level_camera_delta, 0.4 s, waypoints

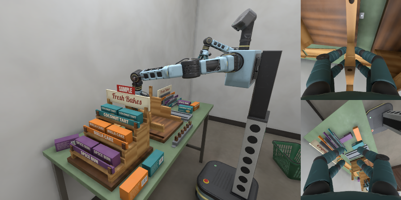R 503 123 1521, -21 97 -11, 47 0 -88, 29, tips 19 -22 131, 19 22 131, -19 23 131, -19 -23 131. L -97 352 943, -10 96 25, -54 16 -83, 11, tips 19 13 130, 19 -14 130, -19 -15 130, -19 12 131. Base. Camera 532, 0 31 95, 100 0 0

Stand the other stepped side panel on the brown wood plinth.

R501500500500500500501t500500500i500500500m500500501r500500501 L500524498500500500489t500478489i500537475m500537475r500464475
